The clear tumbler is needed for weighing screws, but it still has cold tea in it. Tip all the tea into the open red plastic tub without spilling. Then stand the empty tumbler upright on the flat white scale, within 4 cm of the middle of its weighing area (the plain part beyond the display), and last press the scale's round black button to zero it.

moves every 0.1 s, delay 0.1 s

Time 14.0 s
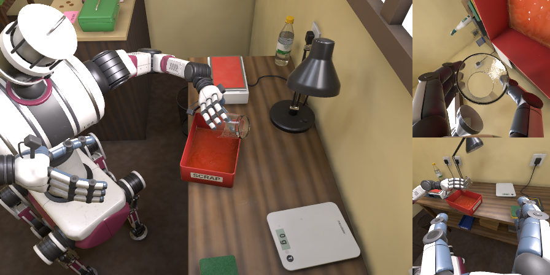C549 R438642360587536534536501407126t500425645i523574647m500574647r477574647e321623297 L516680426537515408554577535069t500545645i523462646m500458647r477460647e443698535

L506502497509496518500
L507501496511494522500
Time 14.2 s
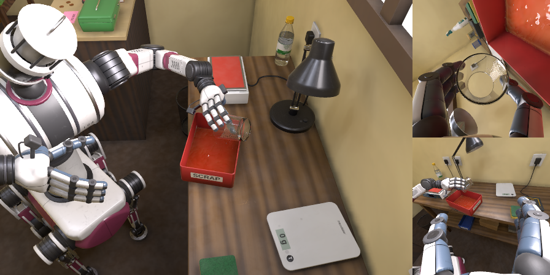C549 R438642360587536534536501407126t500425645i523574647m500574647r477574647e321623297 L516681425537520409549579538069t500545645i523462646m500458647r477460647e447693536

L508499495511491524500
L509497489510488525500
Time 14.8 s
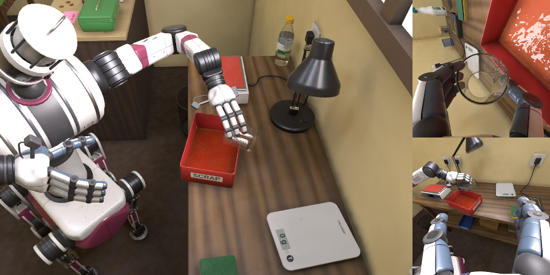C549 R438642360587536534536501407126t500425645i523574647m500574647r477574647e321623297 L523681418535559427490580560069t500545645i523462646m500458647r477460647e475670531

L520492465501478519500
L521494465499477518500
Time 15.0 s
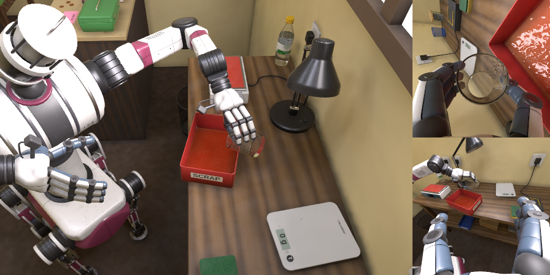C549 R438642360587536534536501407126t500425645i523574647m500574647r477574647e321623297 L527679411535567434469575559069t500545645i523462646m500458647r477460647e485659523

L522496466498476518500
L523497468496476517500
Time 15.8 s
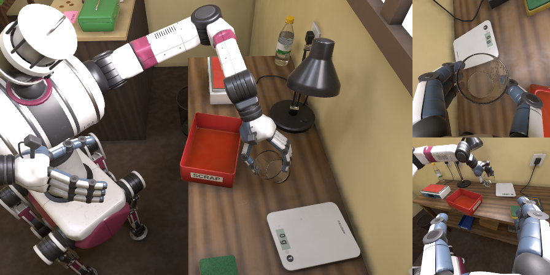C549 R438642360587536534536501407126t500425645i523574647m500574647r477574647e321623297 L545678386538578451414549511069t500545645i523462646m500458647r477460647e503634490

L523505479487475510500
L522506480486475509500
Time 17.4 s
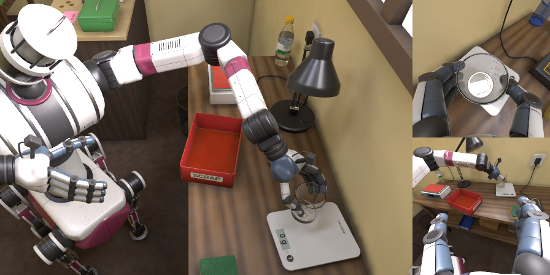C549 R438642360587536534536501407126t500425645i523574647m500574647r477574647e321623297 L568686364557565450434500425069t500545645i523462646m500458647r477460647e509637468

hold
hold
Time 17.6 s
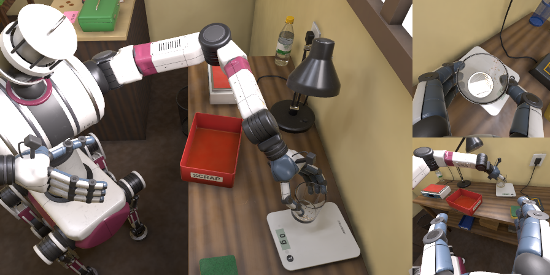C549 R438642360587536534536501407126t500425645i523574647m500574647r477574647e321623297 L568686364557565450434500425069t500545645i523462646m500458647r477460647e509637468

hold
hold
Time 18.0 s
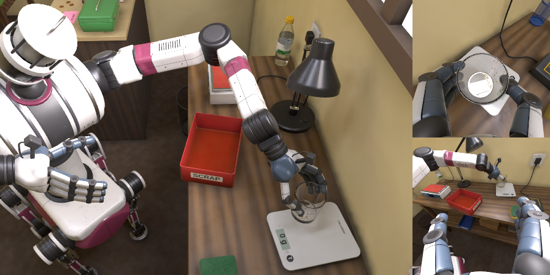C549 R438642360587536534536501407126t500425645i523574647m500574647r477574647e321623297 L568686364557565450434500425069t500545645i523462646m500458647r477460647e509637468

L503500497
L507501494
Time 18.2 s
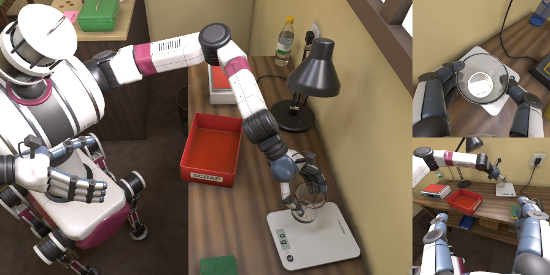C549 R438642360587536534536501407126t500425645i523574647m500574647r477574647e321623297 L568686364557565450434500425069t500545645i523462646m500458647r477460647e509637468

L512503490
L515505486
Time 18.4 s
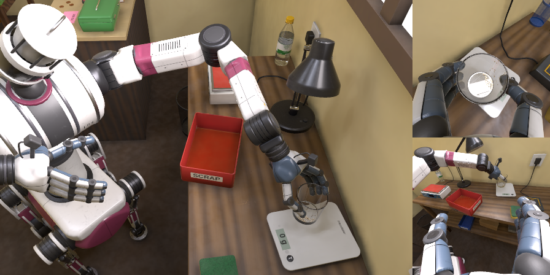C549 R438642360587536534536501407126t500425645i523574647m500574647r477574647e321623297 L569686363557565450434500425069t500545645i523462646m500458647r477460647e509637466

L518509484
L518514484
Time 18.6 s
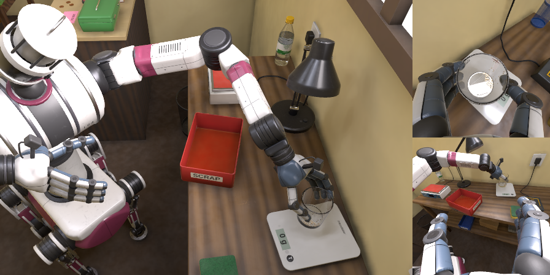C549 R438642360587536534536501407126t500425645i523574647m500574647r477574647e321623297 L573687360557566450434500425069t500545645i523462646m500458647r477460647e509638462

L514517487
L508517492
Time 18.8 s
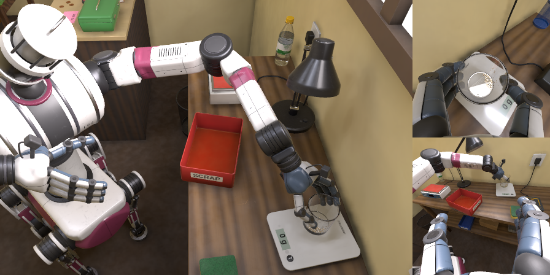C549 R438642360587536534536501407126t500425645i523574647m500574647r477574647e321623297 L577691357556566450434500425069t500545645i523462646m500458647r477460647e510640457

L504514497
L501510499
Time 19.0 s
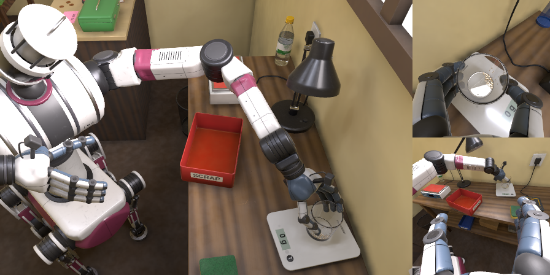C549 R438642360587536534536501407126t500425645i523574647m500574647r477574647e321623297 L578694355556566450433500425069t500545645i523462646m500458647r477460647e510642454

L500505500
hold
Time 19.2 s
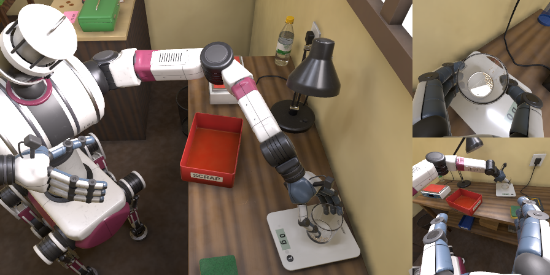C549 R438642360587536534536501407126t500425645i523574647m500574647r477574647e321623297 L579697355557566450433500425069t500545645i523462646m500458647r477460647e510643453

hold
Lt500484498i500508499m500509499r500509499
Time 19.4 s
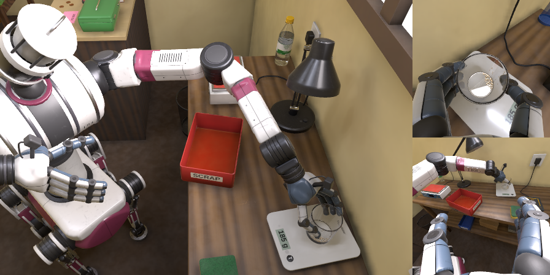C549 R438642360587536534536501407126t500425645i523574647m500574647r477574647e321623297 L579697355557565450433500425069t500545645i523462646m500458647r477460647e510643453

L500499500t500499500i500501500m500500501r500500501
Lt500501500i500499500m500498500r500498500
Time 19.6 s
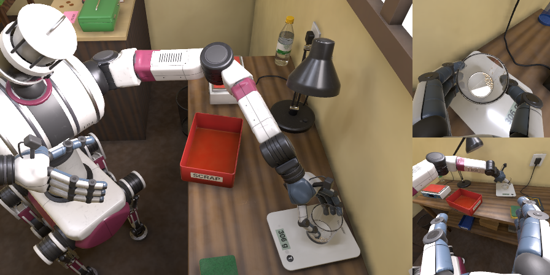C549 R438642360587536534536501407126t500425645i523574647m500574647r477574647e321623297 L579697355557565450433500425070t500545645i523461646m500458647r477460647e510643453

Lt500502500i500497500m500497500r500497500
Lt500503500i500497500m500497500r500497500
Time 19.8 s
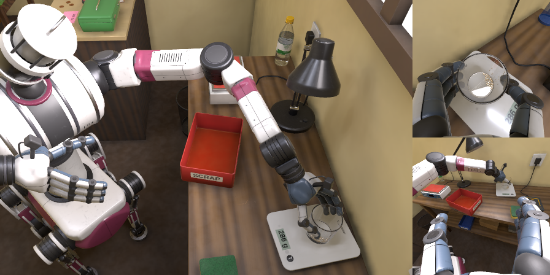C549 R438642360587536534536501407126t500425645i523574647m500574647r477574647e321623297 L579697354557566450434500425073t500547645i523460647m500456647r477458647e510643453

Lt500507500i500489500m500493500r500492500
Lt500513500i500484500m500488500r500486500
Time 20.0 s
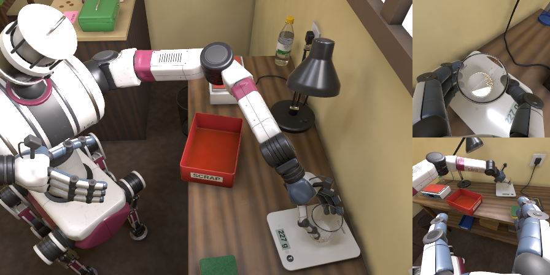C549 R438642360587536534536501407126t500425645i523574647m500574647r477574647e321623297 L579697354557565450434500425076t500548645i523458647m500455647r477457647e510643453

L499500501t500510500i500487500
L495499504t500506500r500493499
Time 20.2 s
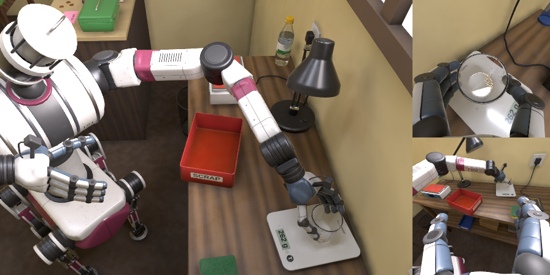C549 R438642360587536534536501407126t500425645i523574647m500574647r477574647e321623297 L579697355557565450434500425087t500553645i523450647m500449647r477450647e510643453

L489498509t500502500
L480497513
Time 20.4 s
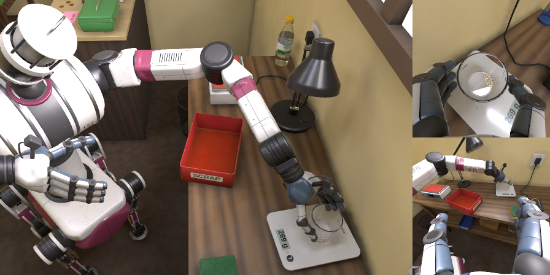C549 R438642360587536534536501407126t500425645i523574647m500574647r477574647e321623297 L578697355557565450434500425097t500558645i523444647m500444647r477444647e510643454

L471496515
L463495511
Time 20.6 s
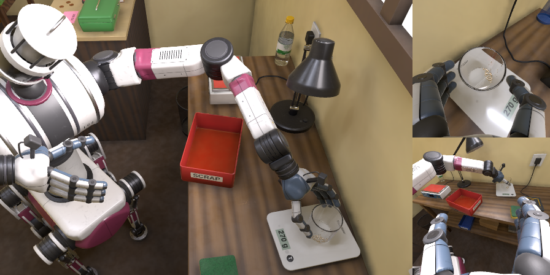C549 R438642360587536534536501407126t500425645i523574647m500574647r477574647e321623297 L576696357557565450434500425097t500558645i523443647m500443647r477443647e510642459

L457494504499500501500
L457494490497502503500
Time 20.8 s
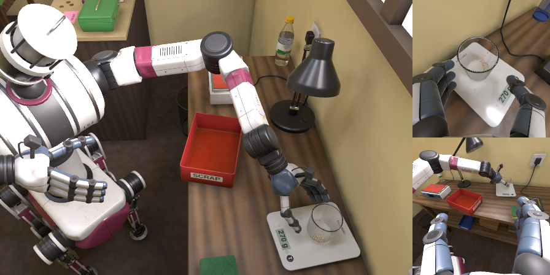C549 R438642360587536534536501407126t500425645i523574647m500574647r477574647e321623297 L567695361557565450434500425098t500558645i523443647m500443647r477443646e510641464

L461496478494503506500
L468498466493504507500
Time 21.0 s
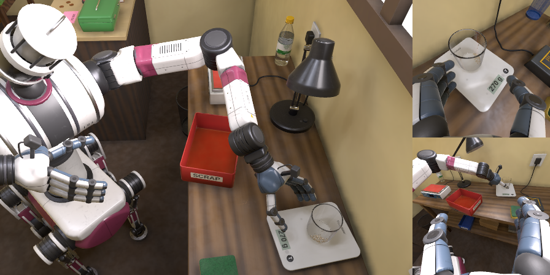C549 R438642360587536534536501407126t500425645i523574647m500574647r477574647e321623297 L560694360557565449434499425098t500559645i523443647m500443647r477443646e510640466

L476499460492505507500
L485500455492505507500
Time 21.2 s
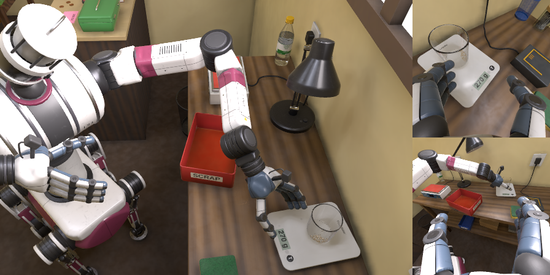C549 R438642360587536534536501407126t500425645i523574647m500574647r477574647e321623297 L550693353551565443431491428098t500559645i523443647m500443647r477443646e510640463

L493503455492505507500
L500504459492504506500
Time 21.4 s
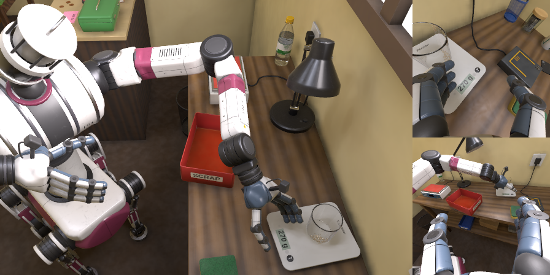C549 R438642360587536534536501407126t500425645i523574647m500574647r477574647e321623297 L547693343546564438430483431098t500559645i523443647m500443647r477443646e510641457

L506506467493504505500
L509505477495503504500
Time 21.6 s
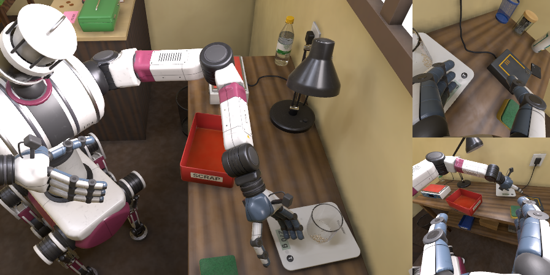C549 R438642360587536534536501407126t500425645i523574647m500574647r477574647e321623297 L546694334541562433429476434098t500559645i523443647m500443647r477443646e510643450

L508504485496502502500e497503486
L505502493498501501500e498501493
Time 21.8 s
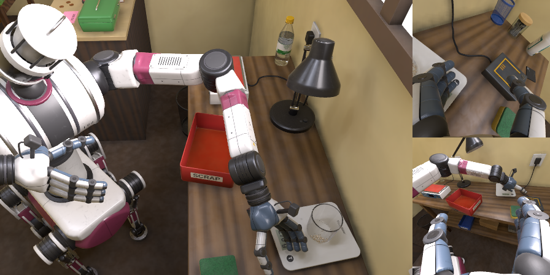C549 R438642360587536534536501407126t500425645i523574647m500574647r477574647e321623297 L548695328537561430428471437098t500559645i523443647m500443647r477443646e509645446

hold
hold
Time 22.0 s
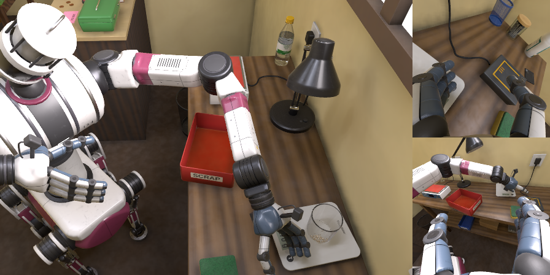C549 R438642360587536534536501407126t500425645i523574647m500574647r477574647e321623297 L549696326536560429428469438098t500559645i523443647m500443647r477443646e508645444

hold
L500502500
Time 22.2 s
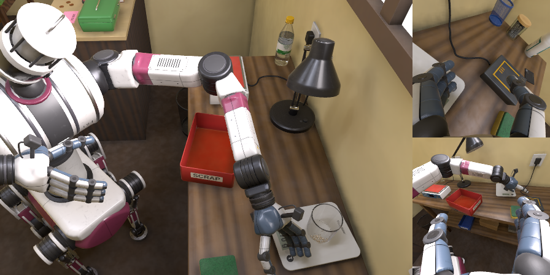C549 R438642360587536534536501407126t500425645i523574647m500574647r477574647e321623297 L549696327536560429428469438098t500559645i523443647m500443647r477443646e509646444

L499504501
L499509501
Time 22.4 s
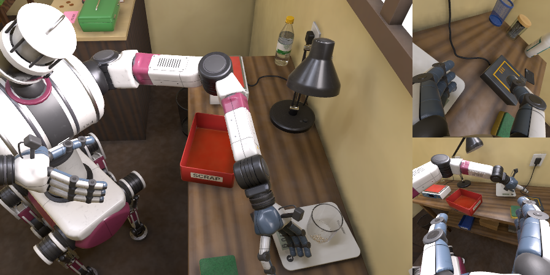C549 R438642360587536534536501407126t500425645i523574647m500574647r477574647e321623297 L549696327536560428428469438098t500559645i523443647m500443647r477443646e509646444

L499511501499500500500
L499512501
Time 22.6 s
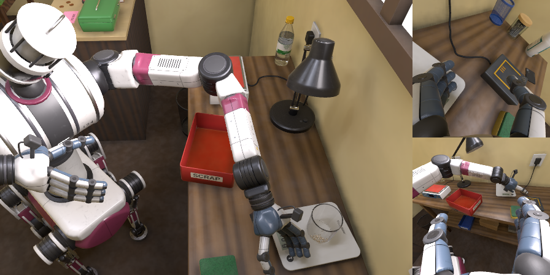C549 R438642360587536534536501407126t500425645i523574647m500574647r477574647e321623297 L549697327536560429428469438098t500559645i523443647m500443647r477443646e509646444

L500511501
L500508500
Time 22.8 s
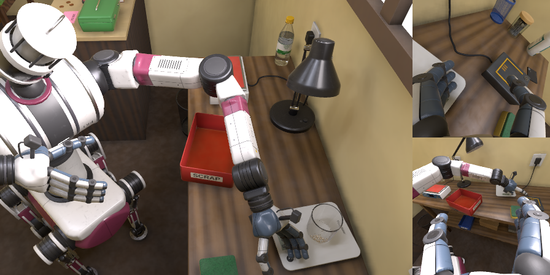C549 R438642360587536534536501407126t500425645i523574647m500574647r477574647e321623297 L549700327536560428428469438098t500559645i523443647m500443647r477443646e509648444

L500506500
hold
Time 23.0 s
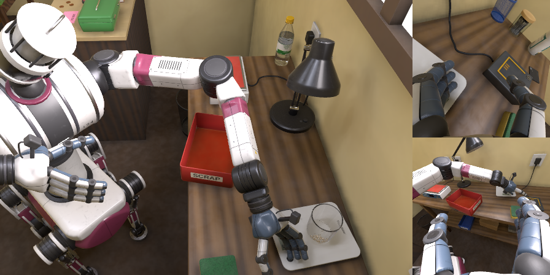C549 R438642360587536534536501407126t500425645i523574647m500574647r477574647e321623297 L549702327536559428428469438098t500559645i523443647m500443647r477444646e509649444

hold
L498499501t500503500i500497500m500497500r500495501
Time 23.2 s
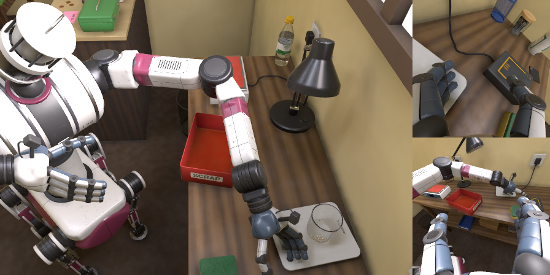C549 R438642360587536534536501407126t500425645i523574647m500574647r477574647e321623297 L549702327536559428427469438098t500559645i523443647m500443647r477444646e509649444

L496492504500500500500t500512500i500488500m500488500r500485500
L494483508501499498500t500516500i500484500m500484500r500478499
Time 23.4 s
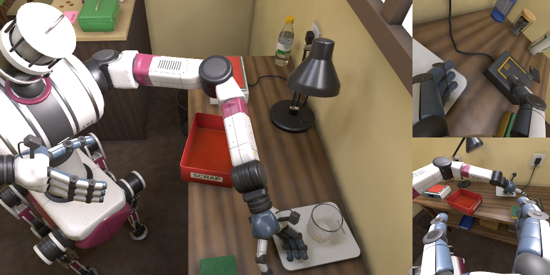C549 R438642360587536534536502407126t500425645i523574647m500574647r477574647e321623297 L548702327536560428427470438099t500559645i523442647m500442647r477444647e509649444

L490475511503499494500r500481498
L485470514506500489500r500495500
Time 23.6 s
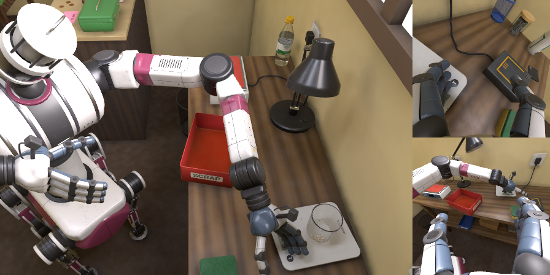C549 R438642360587536534536502407126t500425645i523574647m500574647r477574647e321623297 L548700328537560429427470438113t500565645i523435647m500435647r477434647e509647446

L483469518508500486500t500503500r500503501
L483471519507499487500r500505501
